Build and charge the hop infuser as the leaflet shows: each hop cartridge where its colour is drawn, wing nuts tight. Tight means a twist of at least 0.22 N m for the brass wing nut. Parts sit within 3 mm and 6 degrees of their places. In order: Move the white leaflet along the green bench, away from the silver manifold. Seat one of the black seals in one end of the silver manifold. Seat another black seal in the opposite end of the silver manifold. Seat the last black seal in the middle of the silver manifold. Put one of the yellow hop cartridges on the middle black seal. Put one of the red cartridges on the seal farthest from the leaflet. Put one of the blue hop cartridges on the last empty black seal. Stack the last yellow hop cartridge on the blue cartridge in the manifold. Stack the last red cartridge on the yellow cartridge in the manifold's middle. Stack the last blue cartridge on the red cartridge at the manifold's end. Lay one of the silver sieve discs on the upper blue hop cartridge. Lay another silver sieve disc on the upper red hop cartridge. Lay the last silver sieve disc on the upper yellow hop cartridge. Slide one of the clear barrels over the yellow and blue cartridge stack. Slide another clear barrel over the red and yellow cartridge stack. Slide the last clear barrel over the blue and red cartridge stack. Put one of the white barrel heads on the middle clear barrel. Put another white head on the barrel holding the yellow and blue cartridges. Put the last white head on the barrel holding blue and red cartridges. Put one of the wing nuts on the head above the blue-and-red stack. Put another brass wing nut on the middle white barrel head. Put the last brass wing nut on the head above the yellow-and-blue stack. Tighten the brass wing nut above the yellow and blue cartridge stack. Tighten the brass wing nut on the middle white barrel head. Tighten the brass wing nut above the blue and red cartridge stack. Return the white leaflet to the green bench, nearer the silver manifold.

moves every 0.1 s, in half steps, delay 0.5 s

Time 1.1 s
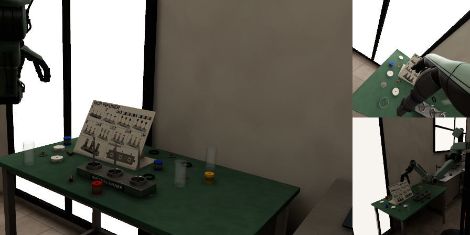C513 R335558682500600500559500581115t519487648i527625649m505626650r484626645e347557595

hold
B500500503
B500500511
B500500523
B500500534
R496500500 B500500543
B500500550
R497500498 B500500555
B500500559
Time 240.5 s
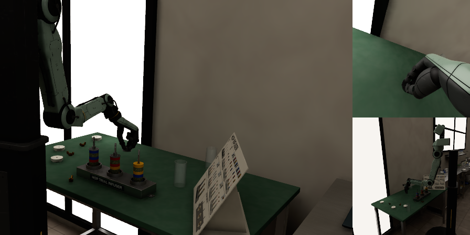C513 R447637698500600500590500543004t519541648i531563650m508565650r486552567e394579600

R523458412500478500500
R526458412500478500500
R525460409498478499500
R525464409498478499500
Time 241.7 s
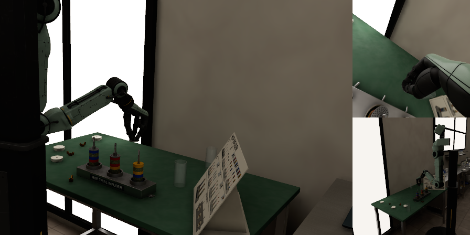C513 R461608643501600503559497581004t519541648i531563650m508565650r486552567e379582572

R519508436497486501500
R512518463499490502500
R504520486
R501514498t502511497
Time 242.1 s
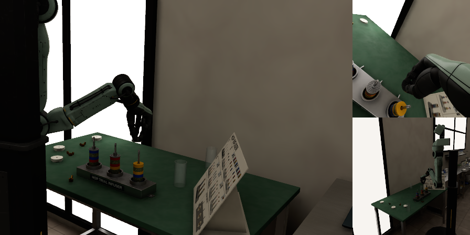C513 R466603625501600504546496589004t519541648i531563650m508565650r486552567e380582575

R500504500497500501500
hold
Ri498493497
hold
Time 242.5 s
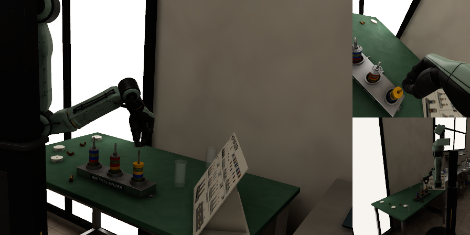C513 R469606614500600504537496593004t519541648i531563650m508565650r486552567e383582576

hold
R500504500
R500508500502500501500
R500512500
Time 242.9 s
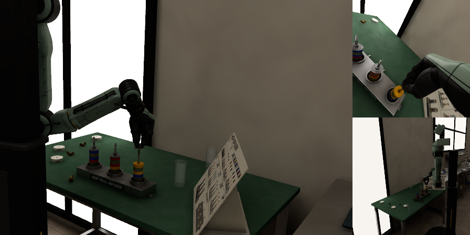C513 R469606614500600503537497593004t520541648i531563650m508565650r486552567e383582576

R501514498
R500520500
R498528499
R500546500
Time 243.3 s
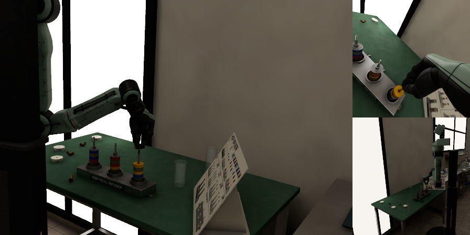C513 R469607614500600503537497593004t520541648i531562650m508565650r486552567e383582576

R500558500
R500548500
R500530500
R500516500
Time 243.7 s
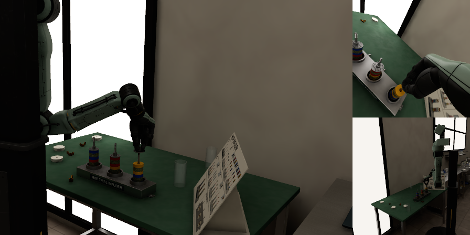C513 R469611614500600503537497593004t520541648i531562650m508565650r486552567e382582576

R499510502
hold
R500502500
hold
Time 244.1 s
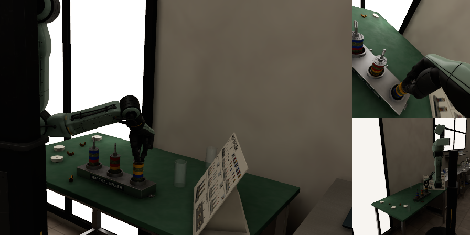C513 R469622614499600503537497593004t520541648i531562650m508565650r486552567e379582576

hold
Rt501509498i498496499m500497499
R500500500t500503499i499498499m500499499
Rt500499500i500500499m500501500
R500498500
R500488500t500499500i500501500m500501500
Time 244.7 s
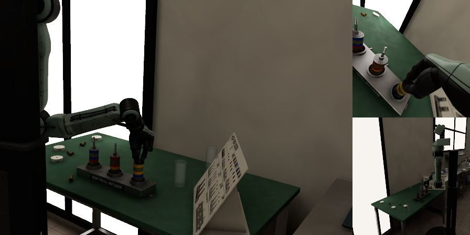C513 R469623614500600503537497593004t520541648i531563650m508565650r486552567e379582576

R502476501t500499500m500501500
R515470503500506500500t500497500i500503500m500503500
R532472506500512500500t500493500i500509500m500509500r500498503
R557476511500522500500t500491500i500515500m500512500r500497507
R583480515500530500500t500490500i499516500m500512500r500497508
R595480523500534500500t500490500i499514500m500511500r500498508
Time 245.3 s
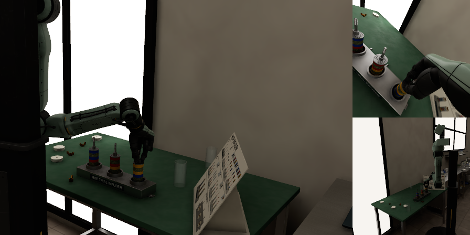C513 R469622614500600503537497593007t519539649i532564650m508567650r486552567e379582576

R599480530498536499500t500489500i500512500m500511500r500499506
R596482540498536499500t500489500i500511500m500511500
R591484547498538499500t500488500i500511500m500511500
R588484556499538497500t500488500i500511500m500511500
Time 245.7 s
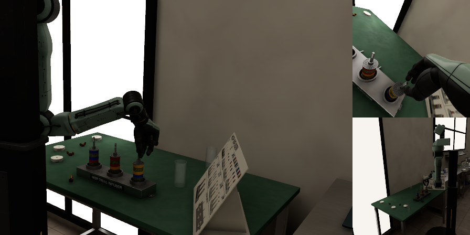C513 R476616615500600503546497589022t519533649i532573650m508575650r486550570e385582576

R582486565499536497500t500488500i500511500m500511500
R574490574499536497500t500489500i500511500m500511500
R567494581499538497500t500492500i500509500m500509500
R561500587499538497500
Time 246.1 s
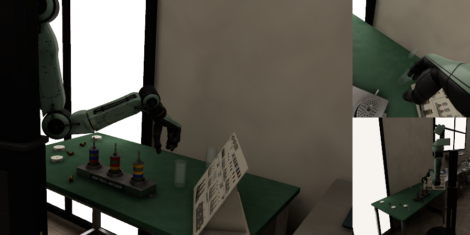C513 R498612621500600502568499574050t519520649i531590650m508589650r486548579e401581579

R553504591499536497500t500499500
R543514585498534499500t500502500
R533522574499530497500
R519526548501520498500
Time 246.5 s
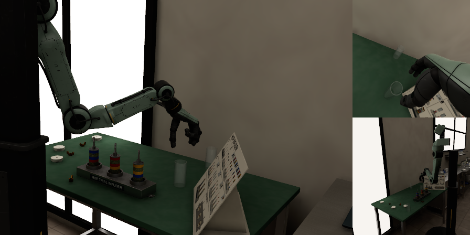C513 R516609635500600501586500551079t519505649i531604650m508603650r486548579e415577587

R508524522501512498500
R501514506
hold
hold
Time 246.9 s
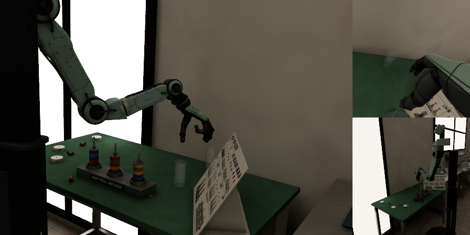C513 R529611656499600500597501523087t519502649i531609650m508608650r486548579e429569603

R500502500
hold
B508500500
R500500500500502500500 B522500500
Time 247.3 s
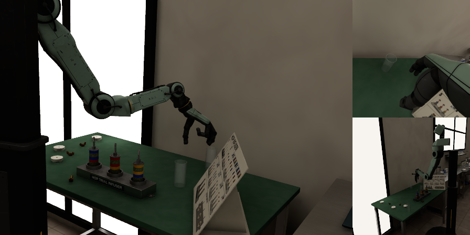C513 R531615661500600500599500515087t519503649i531609650m508608650r486548579e430568605

B535500499
R502506511 B542500499
B544500500
B538500500
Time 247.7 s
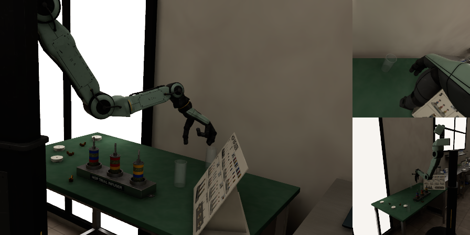C513 R531615661500600501599500515087t519503649i531609650m508608650r486548579e430568606

B526500500
hold
hold
hold
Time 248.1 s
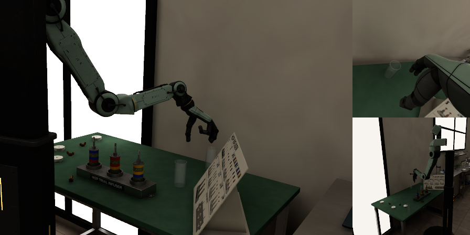C513 R535615673500600501599500514087t519503649i531609650m508608650r486548579e434568618

hold
hold
hold
hold
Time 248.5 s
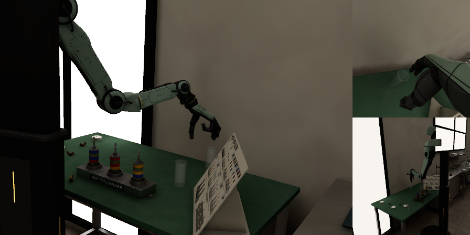C513 R539616685500600500599500514087t519503649i531609650m508608650r486548579e437568629

hold
R508496503
R520498513
R539504528
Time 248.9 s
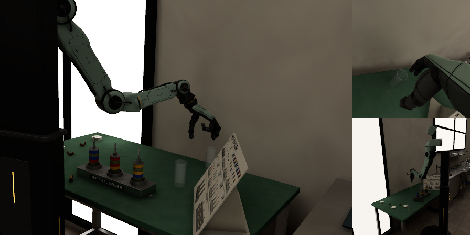C513 R539615684500600500599500514087t519503649i531609650m508608650r486548579e437568629

R554512535
R550528530500498500500
R535542520
R515540510
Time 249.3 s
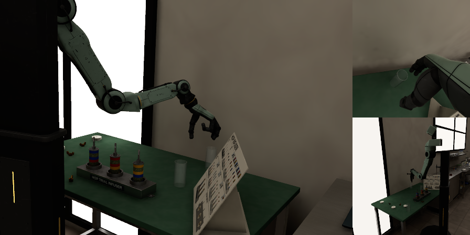C513 R539615684500600501599500514087t519503649i531609650m508608650r486548579e438567629

R502528504
R497516501
R500504500
hold
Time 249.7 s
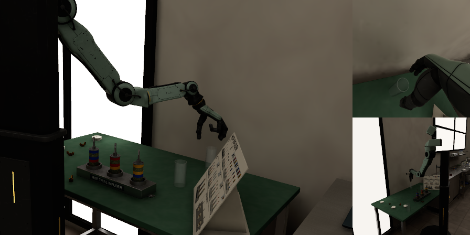C513 R550620691499600500599501515087t519503649i531609650m508608650r486548579e449557636

hold
hold
hold
R499514497t500503500i500496500m500497500
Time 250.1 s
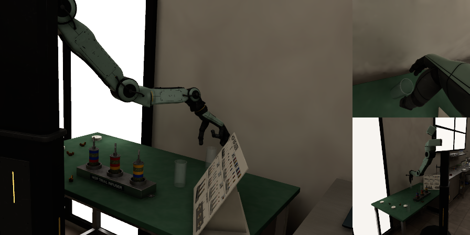C513 R551625692500600500599500515087t519503649i531609650m508608650r486548579e450557637

R499530497t500507500i500493500m500493500
R501538498500502500500t500510500i500490500m500490500
R503536499t500511500i500489500m500489500
R500526500t500511500i500489500m500489500
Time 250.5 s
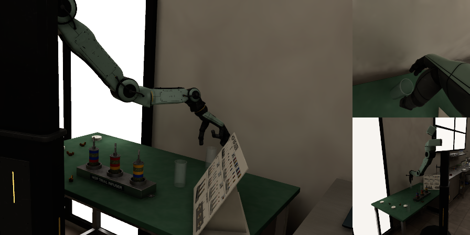C513 R551625692500600500599500515087t519503649i531609650m508608650r486548579e450557637

R498514499t500510500i500489500m500489500
R498506499t500509500i500489500m500489500
Rt500509500i500495500m500495500
Rt500500499i499500500m500499500
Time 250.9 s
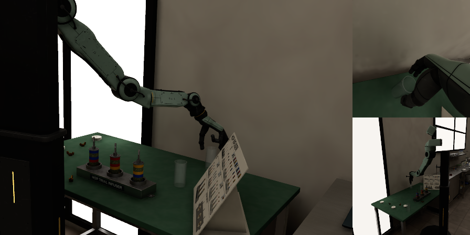C513 R551632692500600500599500514070t519511649i531600650m508600650r486548579e451556637

Rt501507499i499498500m500497499r500501498
Rt501512498i499494499m500494498r500500496
R500498500t501515498i500493499m500493498
R500492500t501516497i500491498m500491497r500500497
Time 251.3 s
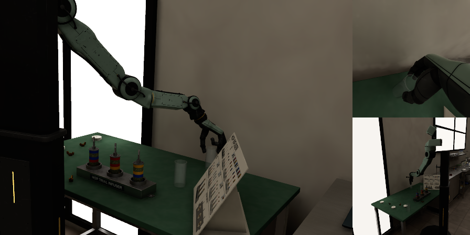C513 R551634692500600500599500514049t519520649i531588650m508589650r486548579e452554638

R500480500r500500497
R500464500m500491498r500500497
R500452500t501516498r500501497
R499450502r500501497
R499458502
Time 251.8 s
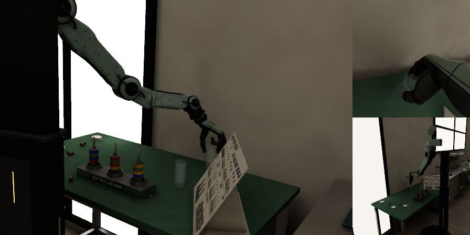C513 R551634691500600500599500514048t519521649i531588650m508589650r486548576e452555638

R500476500r500501497
hold
hold
Rr500502498
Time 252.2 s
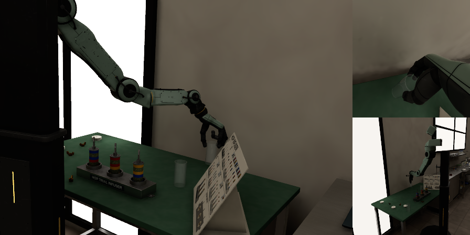C513 R552626692500600500599500514047t519521648i532587650m508588650r486549572e450556637

R500496500
R497488498498498499500
R492478497
R479462491500496500500
R465448485500494500500
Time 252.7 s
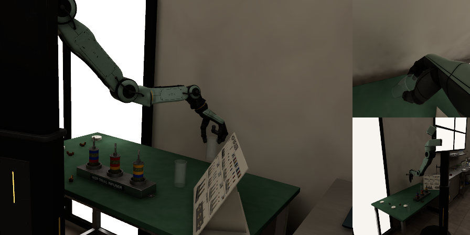C513 R551622692500600500599500514047t519521649i532587650m508588650r486550569e450557637

R450444478500494500500
R441442474499492502500
R433444471499492502500
R430448469499492502500
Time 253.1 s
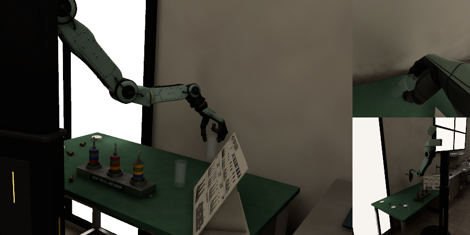C513 R551619691501600500599500515047t519521649i532587650m508588650r486552567e449558636

R433454471499492502500
R441458474498492503500
R456470479
R473484487501498503500
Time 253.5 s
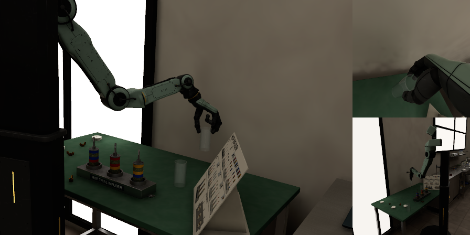C513 R541607687501600500598499520047t519521649i532587650m508588650r486552567e440566631

R487494494501498503500
hold
hold
hold
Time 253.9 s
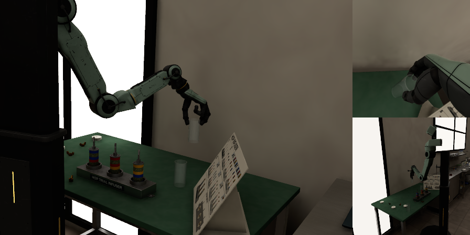C513 R526596681502600500597498526047t519521649i532587650m508588650r486552567e430572625

hold
B496500500
B487500500
B475500500
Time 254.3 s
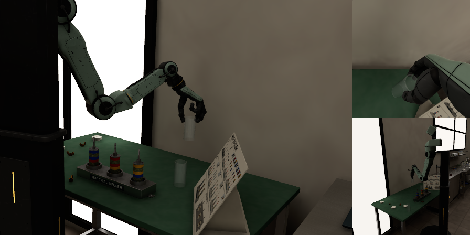C513 R522594679501600500596499527047t519521649i532587650m508588650r486552567e429573624

B465500500
B457500500
B450500500
B446500500
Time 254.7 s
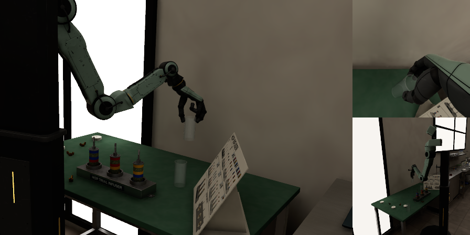C513 R522594679500600500596500527047t519521649i532587650m508588650r486552567e429573623

B444500500
B444500499
R498498499 B447500499
B452500500
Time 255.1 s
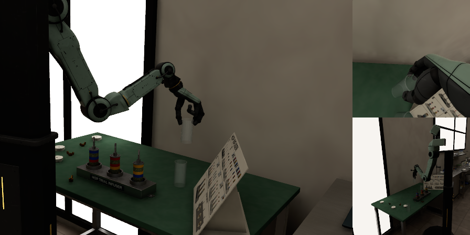C513 R518594664500600500596500527047t519521649i532587650m508588650r486552567e425573609

B459500500
B467500500
B477500500
B489500500
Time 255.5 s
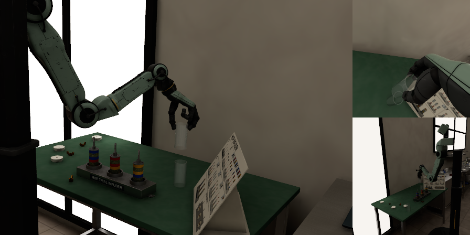C513 R511594641500600500596500527047t519521649i532587650m508588650r486552567e418573586

hold
hold
hold
hold
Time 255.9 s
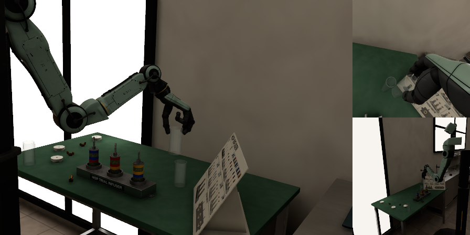C513 R506594622500600500596500527047t519521649i532587650m508588650r486552567e412573568

hold
R497488498500498500500
R494476501500494500500
R481460500500488500500
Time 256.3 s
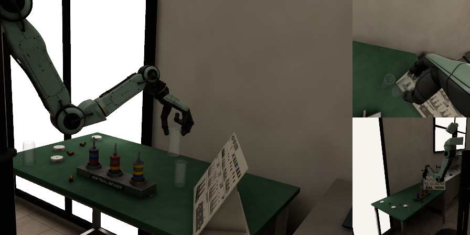C513 R505594620500600500596500527047t519521649i532587650m508588650r486552567e411573565

R461448494500482500500
R438448486500478500500
R418454483499476502500
R408468484497476501500t502516498i498492499
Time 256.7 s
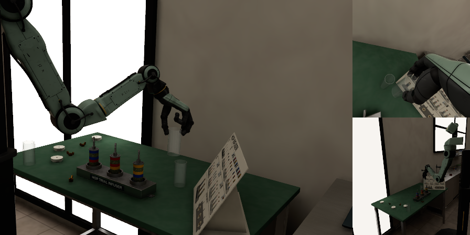C513 R505593620500600500596500528047t519521649i532587650m508588650r486552567e412573565

R408482484497476501500
R411500483499476502500
R422518485501478503500
R447538490500484504500
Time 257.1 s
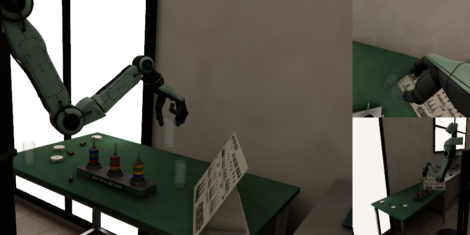C513 R495582618501600500591499542047t519521649i532587650m508588650r486552567e408575563

R474554495499490502500
R493566500
R499568502
R500552500
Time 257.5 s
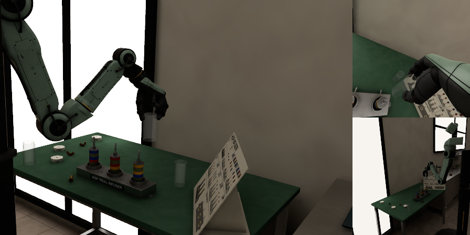C513 R477579615502600499583499555047t520521649i531587650m508587650r486552567e400578558

R499532497
hold
R500504500
hold
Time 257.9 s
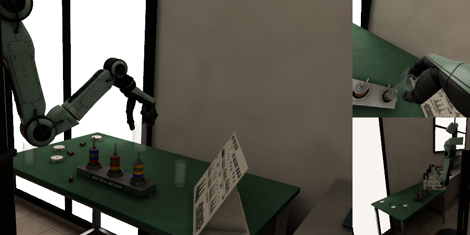C513 R470590614502600499578499562047t520521649i531587650m508587650r486552567e390581552

hold
hold
hold
R498504499501500503500
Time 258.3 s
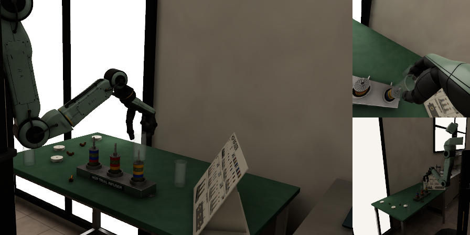C513 R470598614501600499578500562047t520521649i531587650m508587650r486552567e386582549

R498512499502500504500t500516497
R498518499
R498520499
R500520500
R500522500
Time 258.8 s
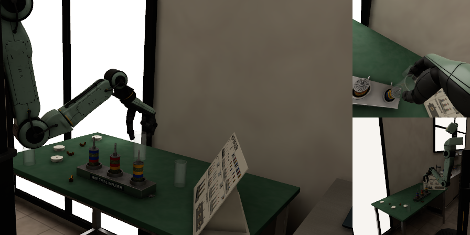C513 R470598614501600499578500562047t520521649i531587650m508587650r486552567e386582549

R500532500
R500542500
R500554500
R500560500
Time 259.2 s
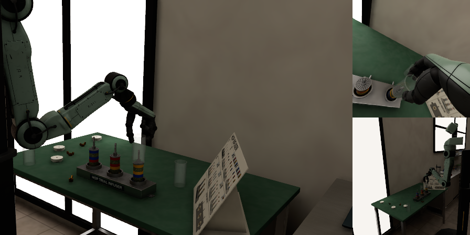C513 R469602614500600500578500562047t520521649i531587650m508588650r486552567e384582548

R500548500
R498530499
R500518500
R500514500
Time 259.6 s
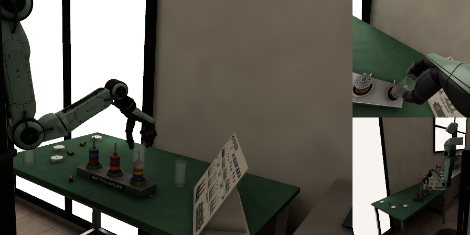C513 R469609614499600500578501562047t519521649i531587650m508588650r486552567e382582547

R500512500
R500508500
R500504500
hold
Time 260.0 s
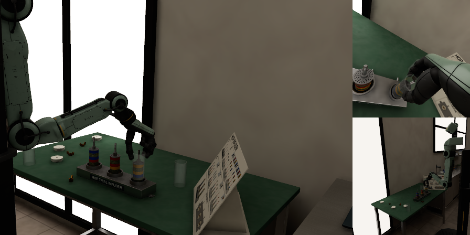C513 R469619614499600500578501562047t519521649i531587650m508588650r486552567e380582545

hold
Rt500512499i499494499m500494499
R500498500t500504500i500498500m500498500
Rt500499500i500501500m500501500
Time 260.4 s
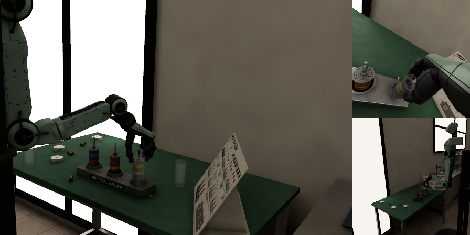C513 R470622614500600500578500562047t519521649i531587650m508588650r486552567e379582544

R500498500
R500494500i500501500
R500488500t500499500i500501500m500501500
R500480500t500497500i500503500m500503500
R500470500t500494500i500508500m500508500r500498504
R503448502t500492500i500511500m500510500r500497507
